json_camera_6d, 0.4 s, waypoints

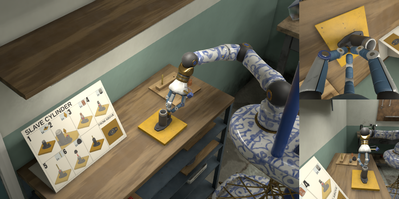R 99 45 1878, -33 89 30, -94 -30 -15, 8, tips 0 -12 147, 11 6 146, -10 7 146. Camera 1381, 0 -74 -67
{"arm": {"position": [0.099, 0.045, 1.878], "rotation": [0.040, 0.335, -0.942, -0.943, -0.299, -0.146], "gripper": 0.008, "thumb": [0.000, -0.012, 0.147], "index": [0.011, 0.006, 0.146], "middle": [-0.010, 0.007, 0.146]}}

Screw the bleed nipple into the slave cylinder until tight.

{"arm": {"position": [0.096, 0.053, 1.882], "rotation": [0.147, 0.367, -0.919, -0.934, -0.255, -0.251], "gripper": 0.001, "thumb": [0.000, -0.007, 0.147], "index": [0.007, 0.004, 0.146], "middle": [-0.007, 0.004, 0.146]}}
